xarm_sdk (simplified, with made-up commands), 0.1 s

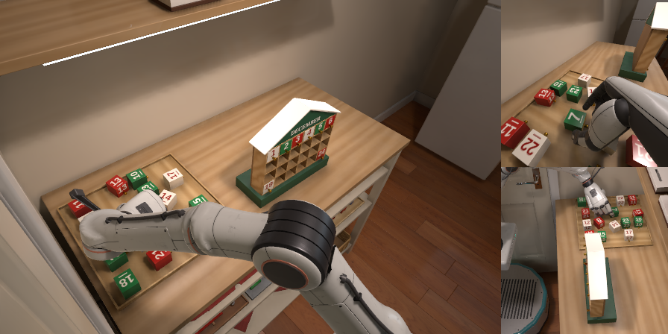R 733 244 52, 50 13 -86, 25 -97 -1, 36, tips 22 27 176, 21 106 178, 9 61 105, -14 57 94, -31 55 84. Base. Camera 89 345 852, 55 -44 -71, -58 -81 6
arm.set_servo_cartesian([733.0, 244.3, 51.7, -179.5, -31.1, 14.2])
arm.set_gripper_position(223)
arm.move_thumb(21.6, 26.9, 176.5)
arm.move_index(21.4, 106.4, 178.2)
arm.move_middle(9.0, 61.4, 104.9)
arm.move_ring(-13.8, 56.7, 94.0)
arm.move_little(-30.6, 55.4, 84.5)
base.move(0.0, 0.0, 0.0)

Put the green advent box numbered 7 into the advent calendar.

arm.set_servo_cartesian([732.9, 244.2, 45.4, -179.6, -30.8, 14.4])
arm.set_gripper_position(222)
arm.move_thumb(21.6, 27.0, 176.5)
arm.move_index(21.4, 106.9, 178.1)
arm.move_middle(9.0, 61.5, 105.1)
arm.move_ring(-13.9, 56.7, 93.8)
arm.move_little(-30.0, 55.8, 84.1)
